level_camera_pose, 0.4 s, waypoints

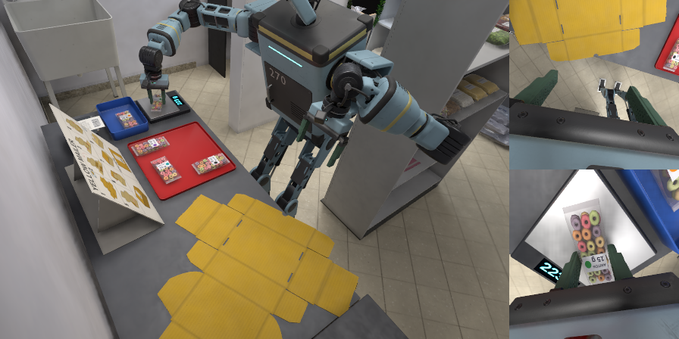R -362 829 1185, -1 100 -1, -100 -1 -8, 42. L 220 577 646, -17 98 -12, -63 -1 78, 110. Base. Camera 1734, 6 72 69, 100 -9 0
R410707546499600499400499492042 L555644412483598488437499578110 B500500500

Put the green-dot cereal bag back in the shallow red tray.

R410708546499600500400499492076
